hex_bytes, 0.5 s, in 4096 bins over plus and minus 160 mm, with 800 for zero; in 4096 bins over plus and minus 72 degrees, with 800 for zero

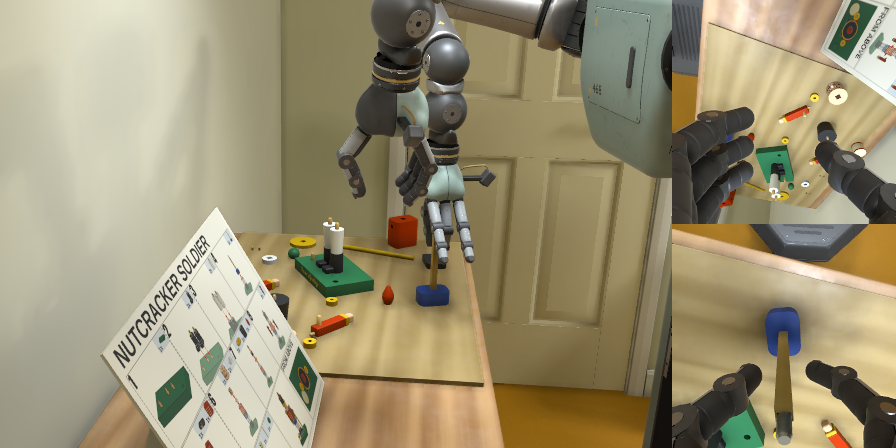R 183 470 1288, 0 100 -1, 21 -1 -98, 32, tips 0 -26 145, 23 101 131, 0 24 147, -23 103 129. L 68 288 1009, -5 97 24, -99 -1 -17, 45, tips 0 33 145, 23 -30 146, 0 -30 146, -23 -30 146. Base. Camera 590, 1 32 95, 100 -2 0

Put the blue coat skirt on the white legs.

805802971800800800DCF80086180180080080080079A803800800800800800800800800800A48800800800800800800800800800800800800800800800
